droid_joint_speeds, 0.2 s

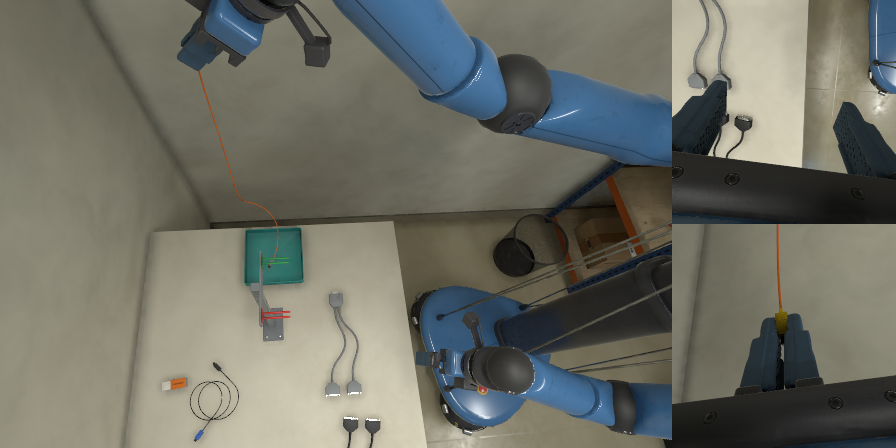R joints 12 99 36 -10 -94 2, 804 -411 767, 59 -31 -75, 36 93 -10, 9. L joints -27 9 113 5 -108 97, 459 0 217, 17 -18 -97, -90 36 -23, 94. Torso joints 786. Camera 760 -9 1117, -16 -38 -91, -96 26 6

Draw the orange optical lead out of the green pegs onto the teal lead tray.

[0.00, 0.00, -0.01, 0.00, 0.00, 0.00, 1.00, 0.00, 0.00, 0.00, 0.00, 0.00, 0.00, 0.00, 0.000]
